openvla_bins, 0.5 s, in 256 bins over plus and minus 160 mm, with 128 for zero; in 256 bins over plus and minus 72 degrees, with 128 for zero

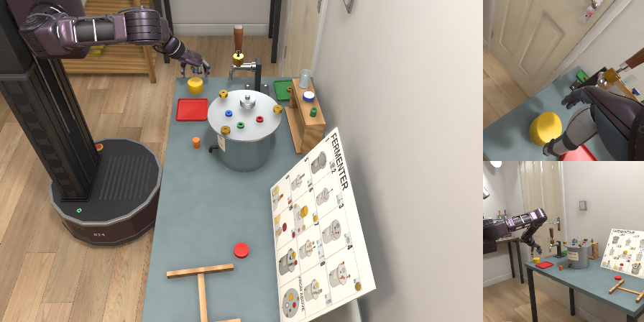R -171 -316 1450, -1 64 76, 98 -14 13, 69, tips 13 -1 105, 20 80 105, 5 80 105, -8 34 56, -18 33 50. Base. Camera 1722, 1 -65 -76

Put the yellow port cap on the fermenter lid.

128 138 140 128 128 128 216 128 128 128 128 128 128 128 128 128 128 128 128 128 128 128 128 128 128
